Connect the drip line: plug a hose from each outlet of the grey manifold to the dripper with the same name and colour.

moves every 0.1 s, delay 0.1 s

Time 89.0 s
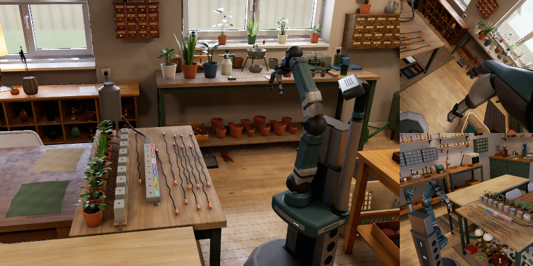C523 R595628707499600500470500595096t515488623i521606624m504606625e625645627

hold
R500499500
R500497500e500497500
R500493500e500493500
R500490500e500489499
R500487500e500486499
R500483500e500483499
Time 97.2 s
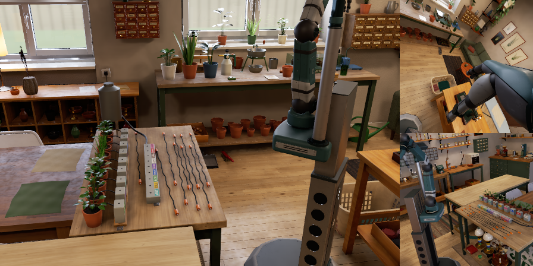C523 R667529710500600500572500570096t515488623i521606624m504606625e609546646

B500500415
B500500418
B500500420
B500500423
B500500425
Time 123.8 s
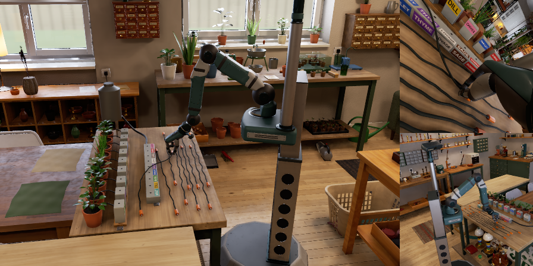C523 R458719708497599510400496501000t515538625i516555626m506545563e508581704

R499501508
hold
hold
hold
Rt501510496i502491496m500500501
Rt501501499i501500499m500500502
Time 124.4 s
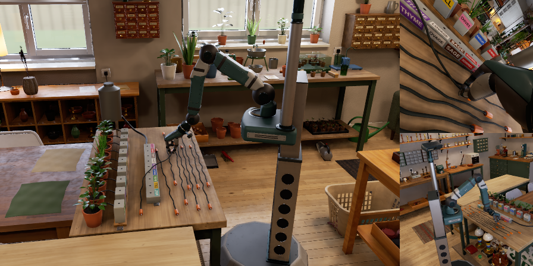C523 R458719712497600509400496505000t515538625i516555626m506545563e508582706

Rt500489500i499511500m500500506
Rt500486500i498514500m500499506
Rt500486500i498514500
Rt500493500i499507500m500500503
Rm500500502
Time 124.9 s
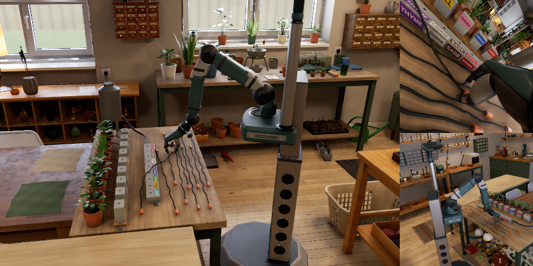C523 R458719712497600509400496505017t515525624i515569626m506544569e508582706

Rm500500502
Rm500500502
Rm500500502
Rm500500502
hold
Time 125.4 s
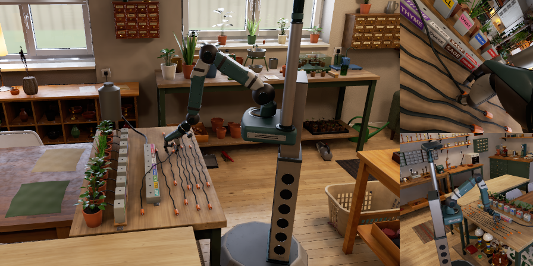C523 R458719712497600509400496505018t515524624i515570626m506544573e508582706

R500497500m500500502
R500492500
R500486500
R500479500
R501475500
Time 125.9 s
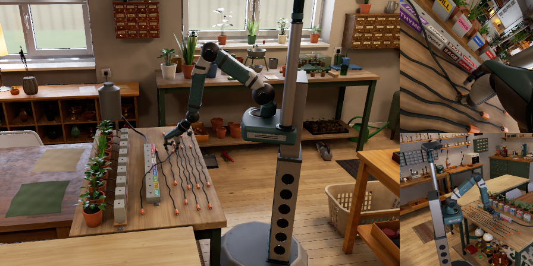C523 R458715712497600509400496505018t515524625i515570626m506544574e510579706

R501473500
R500475500
R500479500
R500486500
R500494500
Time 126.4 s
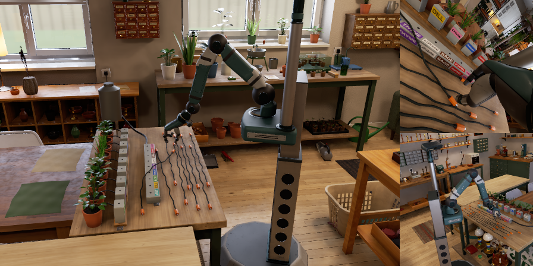C523 R458703712497600509400496505018t515524625i515570626m506544574e519569704

hold
hold
Rt500499500i500501500
Rt500492501i500510501
Rt500479502i500523501
Rt500470499i500530498
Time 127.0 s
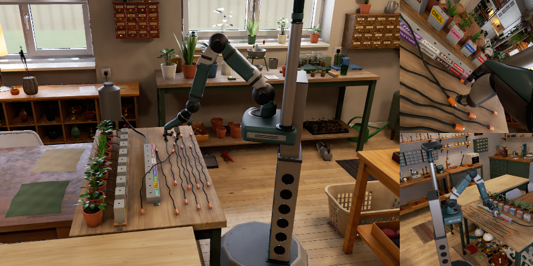C523 R458702712497600509400496505021t515522625i515573626m506544575e520568704

Rt501472497i501524497
hold
Rt500492498
hold
hold
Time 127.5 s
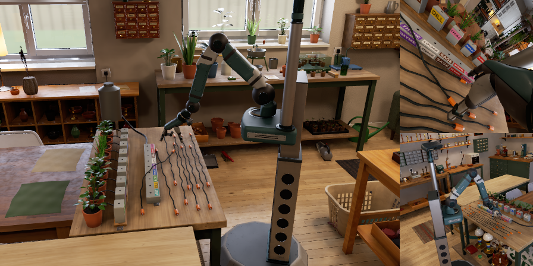C523 R458702712497600509400496505072t515488623i516605624m506544575e520568704

R499496496497503501500t500515501i500489501
R498492490494506502500t500516501
R497489478492506503500t500514498i500487499
R495489466491503503500t500509493i500487490
R492491453492499503500t500511485i500485482
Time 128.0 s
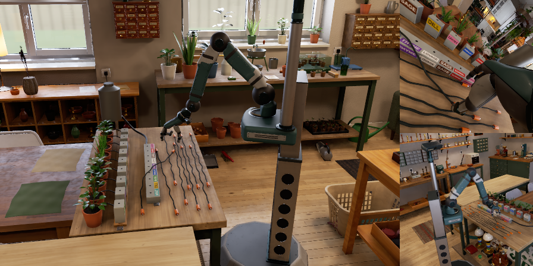C523 R457699705494600500401494512048t515504623i516591624m506544575e521566702

R491494443493495502500t500510485i500489485
R490496438494493501500t501511489i501491492
R490497437495492501500t500505497i499501501
R490497436495492501500t500504498i500499499m500500498
R490497436495492500500t501504499i501495499m500499500
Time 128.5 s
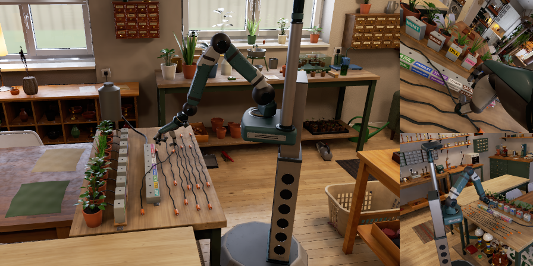C523 R451696672492599488400492501026t516519608i516576609m506544574e521567687

R490498436495493500500t501504499i501498499
R490500436495493500500i501496500m500500501
R490503436495493500500
R490506437495494500500t500501500
R491511438495495500500t500497500
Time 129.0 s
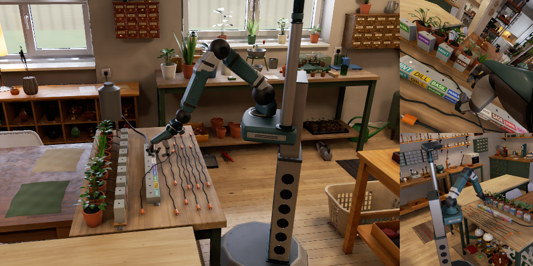C523 R446696642495598479401493490019t517523607i517571608m506544575e520571676

R491514438495495499500t500500499i500496499m500500499
R491515438495496499500t500501500i500499500m499500500
R491516439495496499500t500502499i500498499m500500499
R490516440495497499500t500501500i500502500m500500501
R490516441495497499500m500500501
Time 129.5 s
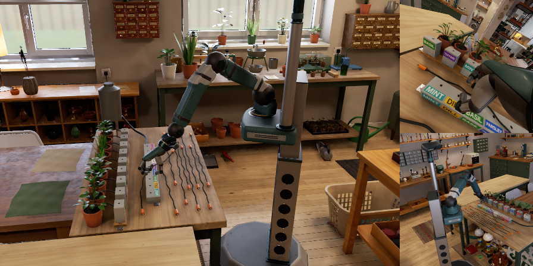C523 R442703610499596471402494482017t517524606i517568607m506544574e515583661

R491515444495498499500m500500501
R492515450495498499500
R493515457496499499500m500500499
R494516464496500499500
R495518473496501499500
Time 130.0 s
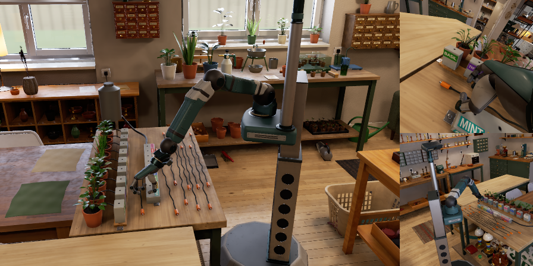C523 R438711583503593464402496480018t517524606i517570607m506544574e513600648

R496518482496502499500
R498517490497502500500
R499514495497502500500
R500508499
hold
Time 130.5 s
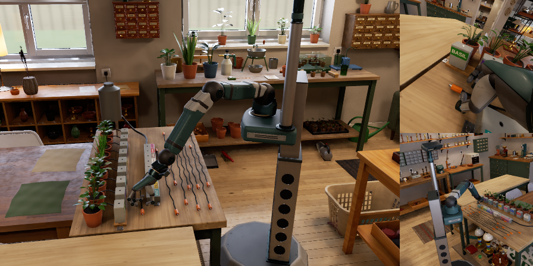C523 R436720575504591459402496483018t517524606i517570607m506544574e512612644

hold
hold
hold
R499507500t500505500i500495500
R499514500
R499514501
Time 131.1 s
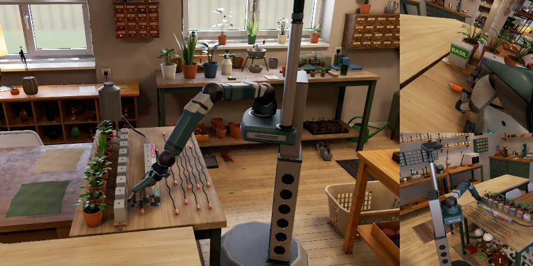C523 R436722575503591458402496483015t517526606i517568607m506544574e511613644

R499508501t501502500i501495500
hold
Rt500502500i500495500
Rt500502500i500495500
Rt500503500i500495500
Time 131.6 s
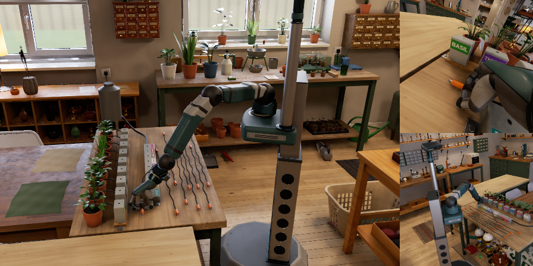C523 R436725576503591458402496483007t517530606i518561608m506544574e511617643

Rt500503500i500495500
Rt500504500i501495500
Ri501495500
Rt500503500i501495500
Ri500498500
